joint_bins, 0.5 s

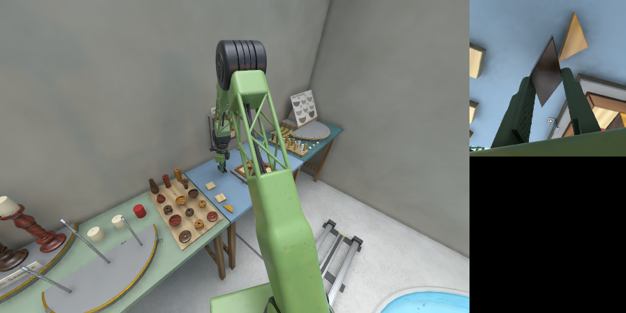R joints -6 39 109 0 31 -55, 808 86 60, 0 0 -100, 87 -49 0, 34. Torso joints 554. Base. Head -12 36. Camera 26 176 721, 79 -17 -58, -21 -98 0

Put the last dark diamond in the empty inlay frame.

160 123 140 127 120 76 63 128 128 128 128 128 128
